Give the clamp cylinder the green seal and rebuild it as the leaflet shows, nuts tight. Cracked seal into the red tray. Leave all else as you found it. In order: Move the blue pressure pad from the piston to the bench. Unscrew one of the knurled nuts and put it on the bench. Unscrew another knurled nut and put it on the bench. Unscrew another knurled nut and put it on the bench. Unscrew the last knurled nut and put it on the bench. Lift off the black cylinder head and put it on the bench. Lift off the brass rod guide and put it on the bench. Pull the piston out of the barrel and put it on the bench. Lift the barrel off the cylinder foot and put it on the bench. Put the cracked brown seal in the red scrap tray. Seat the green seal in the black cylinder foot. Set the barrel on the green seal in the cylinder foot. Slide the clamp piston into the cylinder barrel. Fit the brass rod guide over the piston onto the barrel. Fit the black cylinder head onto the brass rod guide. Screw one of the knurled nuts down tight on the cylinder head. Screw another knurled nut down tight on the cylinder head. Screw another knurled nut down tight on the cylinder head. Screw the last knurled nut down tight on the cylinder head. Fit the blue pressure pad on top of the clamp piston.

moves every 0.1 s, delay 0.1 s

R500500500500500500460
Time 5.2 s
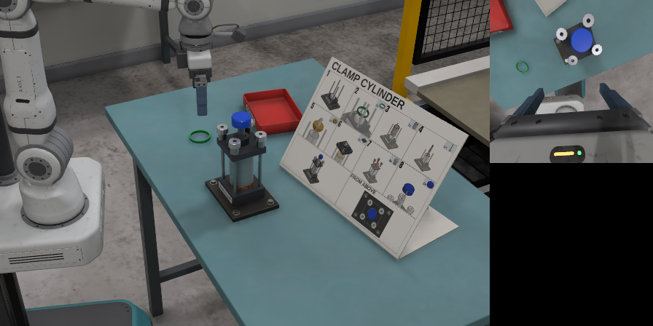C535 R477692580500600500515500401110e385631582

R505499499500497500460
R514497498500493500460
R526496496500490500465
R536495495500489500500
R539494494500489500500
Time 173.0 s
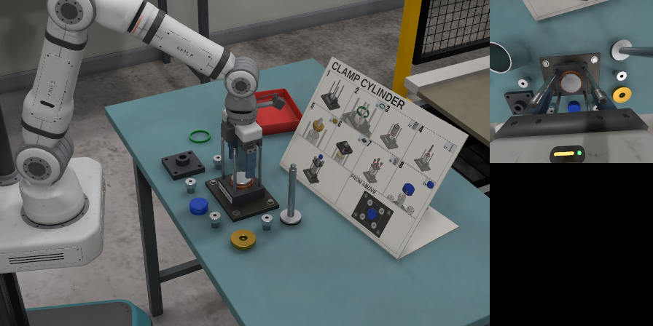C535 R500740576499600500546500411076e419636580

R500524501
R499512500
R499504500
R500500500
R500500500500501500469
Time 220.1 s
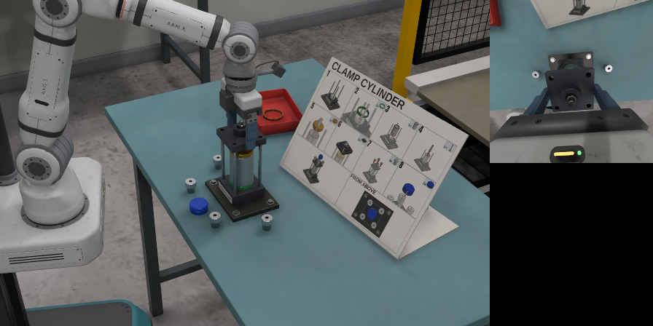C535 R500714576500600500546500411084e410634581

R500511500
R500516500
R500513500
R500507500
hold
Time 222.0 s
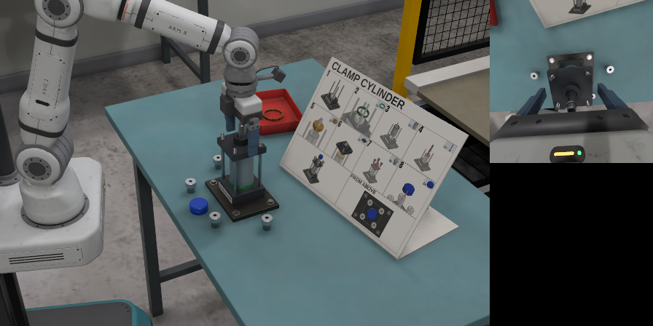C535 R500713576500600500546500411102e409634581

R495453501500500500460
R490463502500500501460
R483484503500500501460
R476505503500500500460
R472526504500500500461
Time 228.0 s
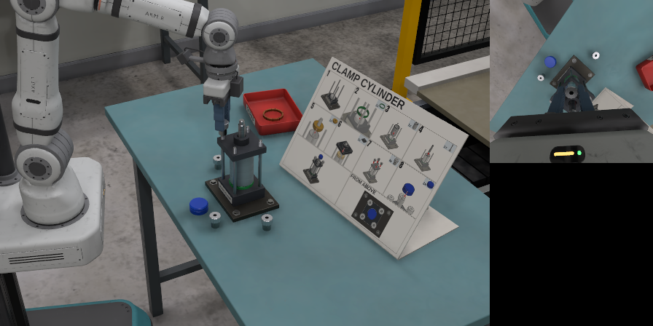C535 R489709579500600500528500596026e399631582

R500505500
hold
hold
R501501500500524500500
R501501500500549500500
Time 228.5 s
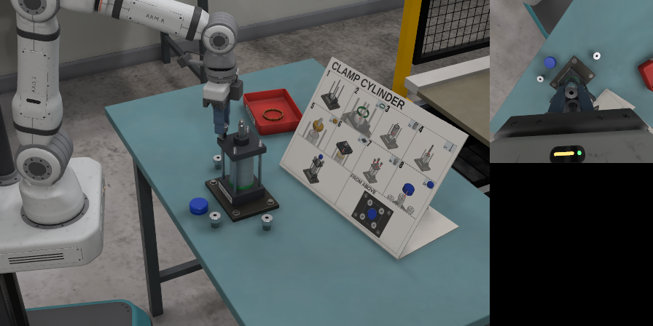C535 R489711579500600500530500595026e399632582

R501501500500563500500
R501501499500564500500
R500501499500564500500
R500501499500564500500
R500501499500564500500
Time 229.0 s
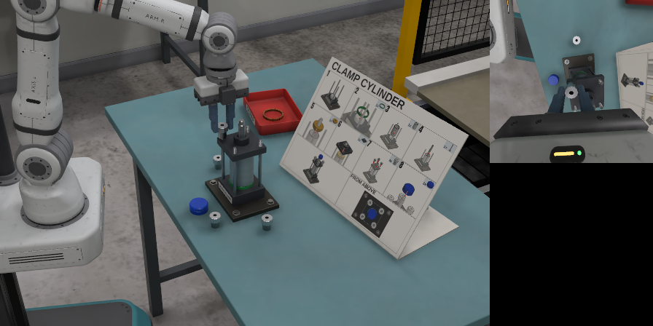C535 R489711579500600500600500509026e399631582

R500501499500564500500
R500501499500565500500
R500501499499565500500
R500501499499564500500
R500501499500564500500
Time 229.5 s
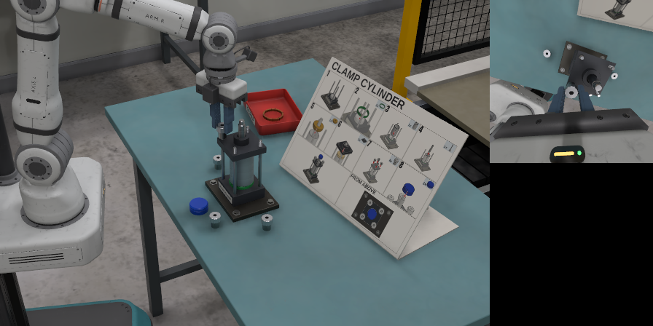C535 R489711579500600500561500421026e399632582

R500501499500564500500
R500501499500564500500
R500501500500564500500
R500501500500564500500
R500501500500564500500
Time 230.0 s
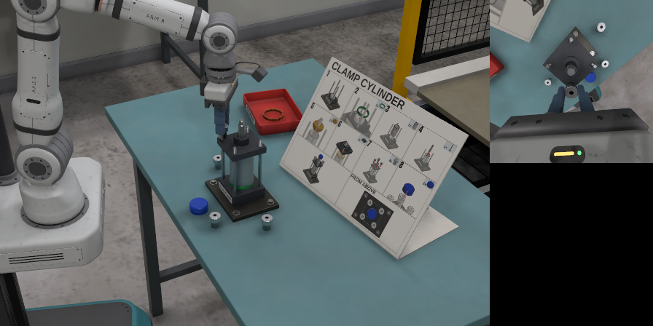C535 R489711579500600500457500410026e399632582

R500501500500564500500
R500501500500564500500
R500501500500564500500
R500501500500565500500
R500501500500565500500
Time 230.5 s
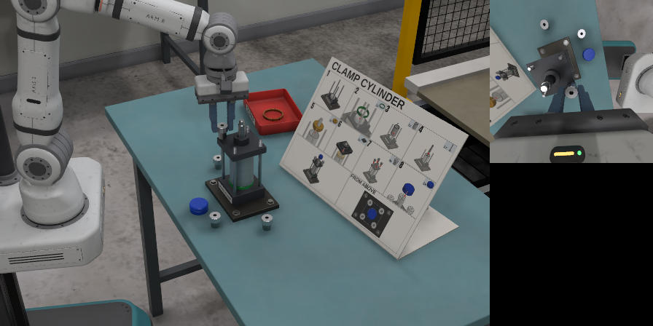C535 R489711579500600500400500509026e399632582

R500501500500564500500
R500501500500564500500
R500501500500564500500
R500501500500560500500
R500501500500539500500
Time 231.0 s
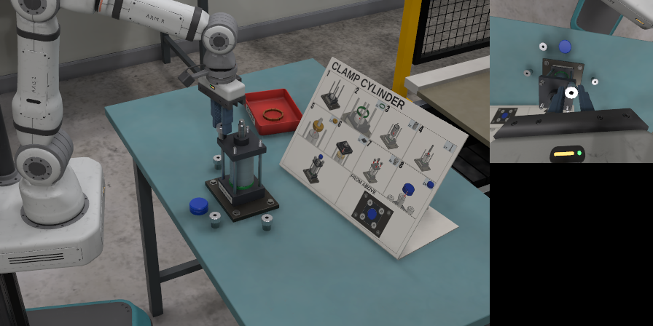C535 R489711579500600500454500589026e399632582

R500501500500517500500
hold
hold
R500501500500500500510
hold
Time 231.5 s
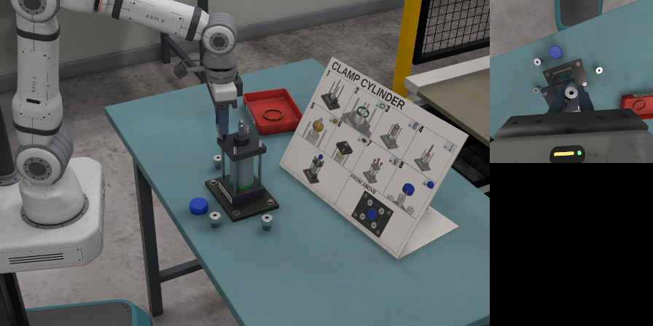C535 R489711579500600500476500597026e399632582

hold
hold
R500499500500496500500
R500499500500475500500
R500500500500453500500
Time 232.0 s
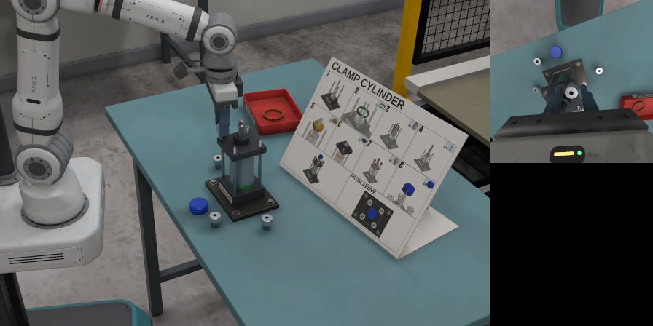C535 R489711579500600500456500590036e399632582

R500500500500440500500
R500500500500437500500
R500500500500436500500
R500500500500436500500
R500499500500437500500
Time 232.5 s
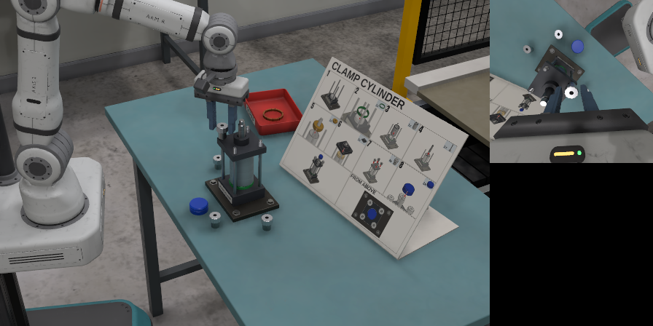C535 R489711579500600500401500513036e399632582

R500499500500437500500
R500500500500436500500
R500500500500436501500
R500500499500437501500
R500500499500437500500
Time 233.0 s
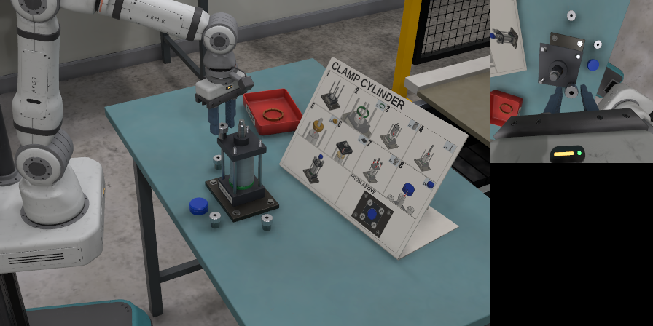C535 R489711579500600500444499417036e399632582

R500500500500437500500
R500499500500436500500
R500499500500436500500
R500500500500437500500
R500500500500437500500
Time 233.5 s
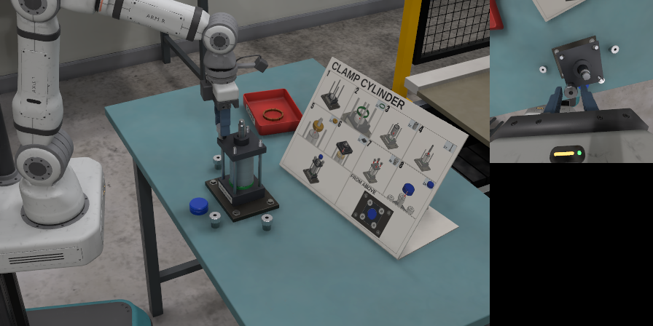C535 R489711579500600500549500413036e399632582

R500500500500436500500
R500500500500436500500
R500499500500437500500
R500500500500437500500
R500500500500437500500
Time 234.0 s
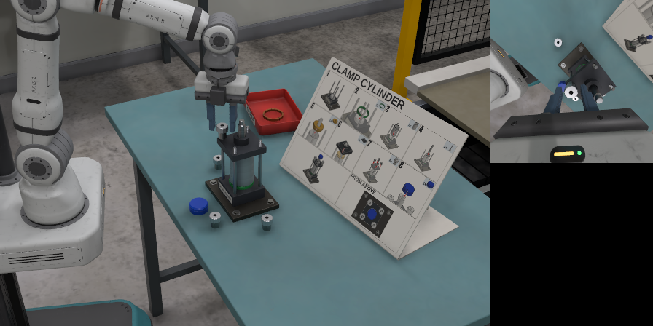C535 R489711579500600500600500505036e399632582

R500500500500436500500
R500499500500436500500
R500500500500437500500
R500500500500441500478
R500500500500461500500
